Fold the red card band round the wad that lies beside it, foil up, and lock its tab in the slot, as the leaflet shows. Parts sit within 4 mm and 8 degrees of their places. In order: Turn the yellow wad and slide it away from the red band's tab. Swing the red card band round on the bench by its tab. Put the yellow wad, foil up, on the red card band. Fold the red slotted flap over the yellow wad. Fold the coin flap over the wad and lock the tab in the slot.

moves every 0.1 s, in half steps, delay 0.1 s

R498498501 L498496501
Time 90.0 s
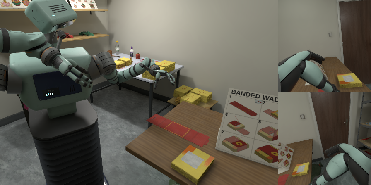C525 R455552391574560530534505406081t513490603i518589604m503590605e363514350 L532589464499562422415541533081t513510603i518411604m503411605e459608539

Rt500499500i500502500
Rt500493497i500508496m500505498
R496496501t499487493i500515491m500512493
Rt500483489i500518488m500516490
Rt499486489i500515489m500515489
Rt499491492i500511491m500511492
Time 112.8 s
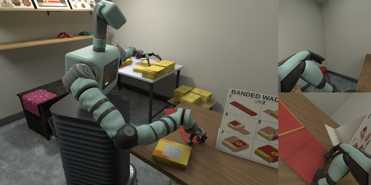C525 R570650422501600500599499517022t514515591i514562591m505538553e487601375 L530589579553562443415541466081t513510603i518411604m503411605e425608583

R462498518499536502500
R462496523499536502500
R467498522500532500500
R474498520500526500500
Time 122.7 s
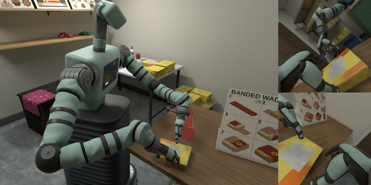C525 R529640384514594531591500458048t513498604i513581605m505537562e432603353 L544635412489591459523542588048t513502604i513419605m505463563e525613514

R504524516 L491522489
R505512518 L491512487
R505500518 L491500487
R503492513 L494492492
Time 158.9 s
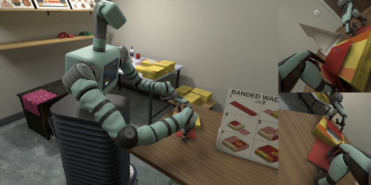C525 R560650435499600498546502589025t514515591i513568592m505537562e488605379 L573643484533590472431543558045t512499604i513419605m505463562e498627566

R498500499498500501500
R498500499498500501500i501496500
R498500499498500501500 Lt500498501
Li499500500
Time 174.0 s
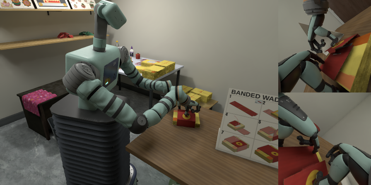C525 R578636469516599505594483529028t513511590i513567591m505536562e497609408 L574643486531591473432541561050t512504603i512419605m505463562e500625569

L500496500
L498496499501500502500t500498500
L498498501499496502500
L499498502500492500500
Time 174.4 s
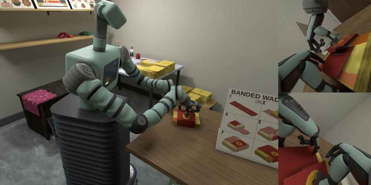C525 R578636469516599505594483529028t513511590i513567591m505536562e497610408 L574643486528593475432538563049t513503604i513419604m505463562e503622570

L499498502502490501500
R498498499 L498498501502490501500
R498500506 L498496501500490500500i499502501
R501500511 L500498500500490500500
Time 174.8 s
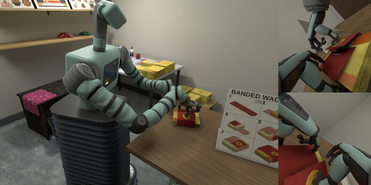C525 R578637469516599505594483529028t513511590i513567591m505536562e497609408 L574643487529593477427537558048t513502604i513419604m505463562e501624568

R500502508 L500498500500490500500
R499502504 L498498501500492500500
R498500499
hold
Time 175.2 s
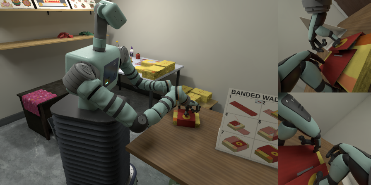C525 R578637471516599505594483529028t513511590i513567591m505536562e498609409 L574643487531593478424538553048t513502604i513420605m505463562e499627566

hold
R498500499 Li500500499
R498502499
R498502499
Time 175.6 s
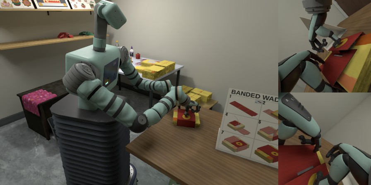C525 R578638471516599505594483529028t513511590i513567591m505536562e498610409 L574643487531593478424538553048t513502604i513420605m505463562e498627566

R499502502
L498494499
L498492499501502498500
Rt500499501 L499488498501504498500
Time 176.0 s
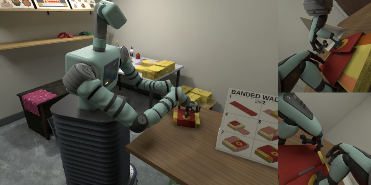C525 R579639471516599505594483529028t513511590i513567591m505536562e498610410 L574643487531593478424538553048t513502604i513419604m505463562e499627566

L499486498
L499486498502506501500
L498484493501514502500
Rt499500500 L498484491503520505500
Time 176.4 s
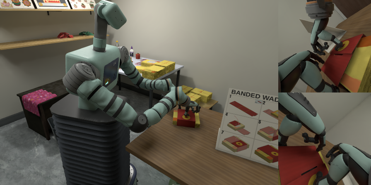C525 R579639471516599505594483529029t513511591i513567591m505536562e498610410 L574640487530593478427537557048t513502604i513420604m505463562e500625567

L498488493503520505500
L497492497501512502500
Rt499500500
L499496498
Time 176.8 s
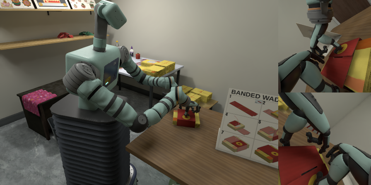C525 R579639471516599505594483529029t513511591i513567591m505536562e498610410 L574639486525594476433535565048t512502604i513420604m505463562e506620570

Rt499500499 L499496498
hold
Rt500500499
Rt501500500
R496494499 L495498495
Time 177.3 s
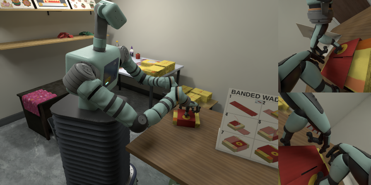C525 R579639471516599505594483529028t512511590i513567591m505536562e498610410 L574639485525594476433535565048t512502604i513420604m505463562e506620570

L496498493
L496496493
R499496498
L497496497
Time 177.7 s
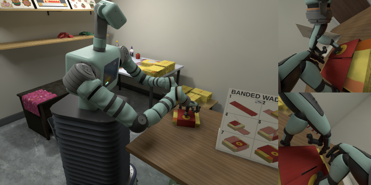C525 R578639471516599505594483529028t513511590i513567591m505536562e498610410 L574639485525594476432534565048t512502604i513420604m505463562e506620570

hold
R496498499 L499496498t501500501
hold
R498500499
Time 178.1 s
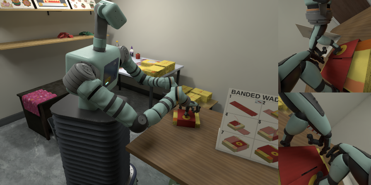C525 R578639471516599505594483529028t513511590i513567591m505536562e497610410 L574639484525594476433535565049t512503604i513420604m505463562e506620569

Lt502499500
hold
R498500499
hold
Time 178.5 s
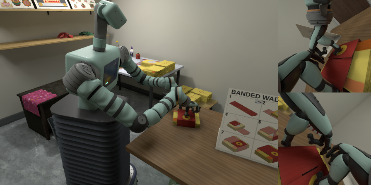C525 R579639471516599505594483529028t513511590i513567591m505536562e497610410 L574639484525594476433534565049t512503604i513420604m505463562e506620569

hold
R497498497 L497498497
Lt501499500
L497496497t502498500
R497498495 L497496497500498500500
hold
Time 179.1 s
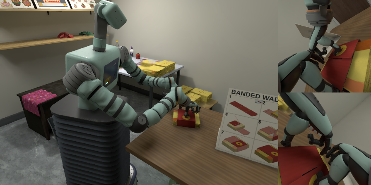C525 R578639471516599505594483529028t513511590i513567591m505536562e497610410 L573639484525594476432534565048t513502604i513420604m505463562e506620569

hold
R497500497t501499500 L499496498t501499500
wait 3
R499500498t500498500
R499502498
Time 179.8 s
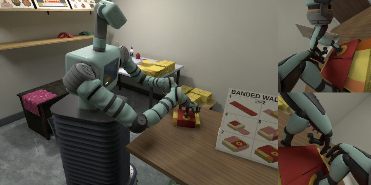C525 R578639470516599505594483529028t513512590i513567591m505536562e497610409 L573639484525594476432534565048t513502604i513420604m505463562e506621569

hold
R496502499
Lt500500499
hold
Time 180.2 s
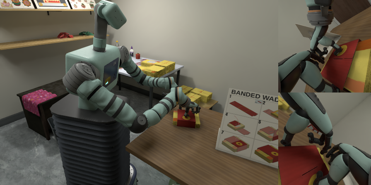C525 R578640470516599505594483529028t513512590i513567591m505536562e497610409 L573639484525594476432534565048t513502604i513420604m505463562e506621569

R497496497 L498496499
R497490495501498498500 L498496501
R497486495t499498500 L497494503t500500501
R497484495t499500500 L497494503
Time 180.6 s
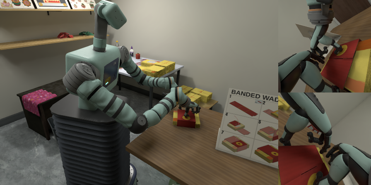C525 R578639470517598505594483530029t513510591i513567591m505536562e497610409 L573639484525594476432534565048t513502603i513420604m505463562e506621569

R497484497500498500500t500501500 L499496504
R497484497 L499496504500498500500
hold
hold
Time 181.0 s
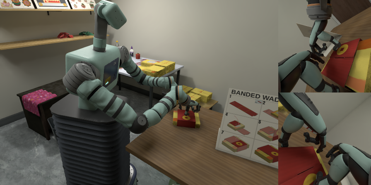C525 R578636469517598505594483530029t513511591i513567591m505536562e497609408 L574638485525594476431534564048t513502604i513420604m505463562e506620570

L498496499
hold
R497494497 L498494501
R494482484e505486476 L499480510
R488470468e503484459 L498466520
R472458459503500497500e487498451 L491454531500504500500
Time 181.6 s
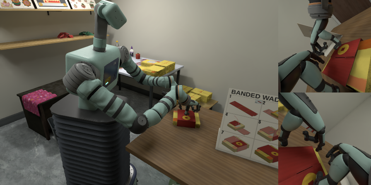C525 R578635468517598505594483530028t513511591i513567591m505536562e498608405 L574637486525594476431534564048t513502604i513420604m505463562e506619571

R454448456505500491500 L481446538500506500500
R446444456503500488500 L475440543500506500500
R444446455503500488500 L473440544502508501500
R444446455503500488500 L473442544502508501500
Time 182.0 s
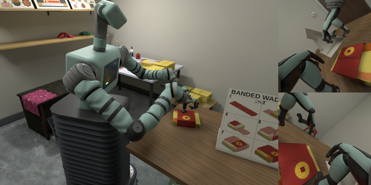C525 R570625459523597507592476530028t513511591i513567591m505536562e493610394 L571626495525594475434535566048t513502604i513420604m505463562e506611581

R449450459503500490500 L477446539500508500500
R468468474 L485466523
R488488490 L494486507
R499496498500500500500
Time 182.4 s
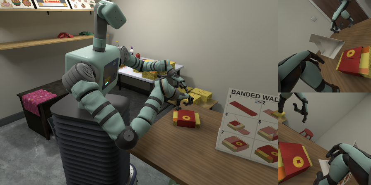C525 R560615451529595509590469529028t513511591i513567591m505536562e487611385 L566616502524594475437535570048t513502604i513420604m505463562e504601590

L498498499
hold
hold
hold
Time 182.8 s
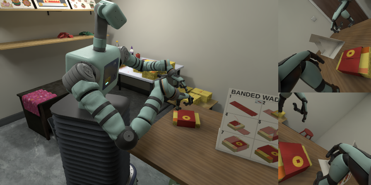C525 R560615451529595509591469529028t513511591i513567591m505536562e487611384 L566616503523594475437534570048t513502604i513420604m505463562e504600591

hold
hold
hold
hold
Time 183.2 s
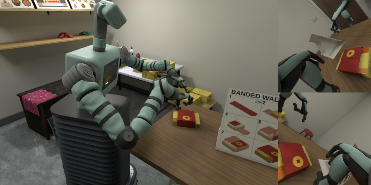C525 R560615451529595509590469529028t513511591i513567591m505536562e487611384 L566616503523594475437534570048t513502604i513420604m505463562e504600591

hold
hold
hold
hold
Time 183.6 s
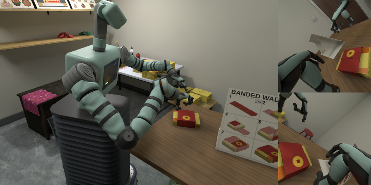C525 R560615451529595509590469529028t513511591i513567591m505536562e487611384 L566616503523594475437534570048t513502604i513420604m505463562e504600591

done
